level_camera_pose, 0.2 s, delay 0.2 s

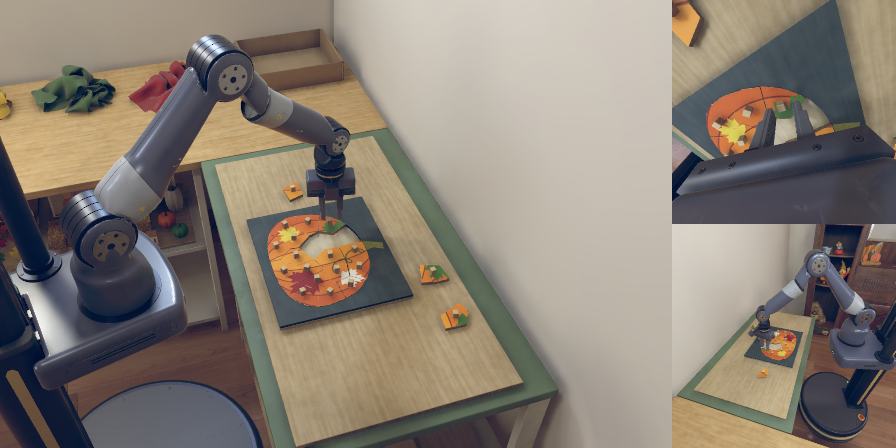R -16 1051 1190, 0 100 0, 100 0 9, 27. Base. Camera 1915, 0 67 74, 100 0 0
R496763547500600500600500509027 B500500500

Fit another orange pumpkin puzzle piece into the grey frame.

R510759537500600500598500478027
